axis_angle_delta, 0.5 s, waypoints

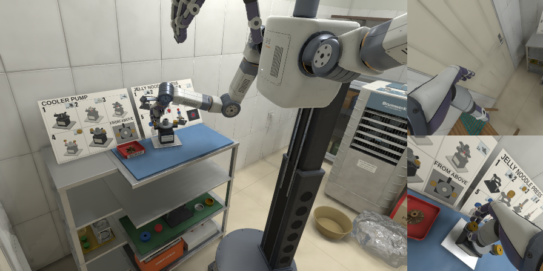R 511 -388 138, 0 0 -100, 31 -95 0, 25, tips 16 27 124, 25 66 125, 6 67 125, -9 40 59, -21 40 54. L 441 401 646, 0 0 -100, -100 0 0, 96, tips 15 12 123, 21 -106 124, 4 -106 125, -13 -107 122, -28 -104 102. Camera 548 763 676, -22 -86 -47, -97 22 6

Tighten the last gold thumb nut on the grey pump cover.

right position: 0.0 0.0 0.0; rotation: 0.00 0.00 1.00 55.0; gripper: 0.9; thumb: 0.0 1.4 -0.4; index: -0.2 -0.7 -0.2; middle: 0.0 -0.6 -0.2; ring: 0.0 0.1 0.4; little: 0.0 0.0 0.3
left position: 0.1 -0.1 0.0; rotation: 0.71 0.60 0.37 0.1
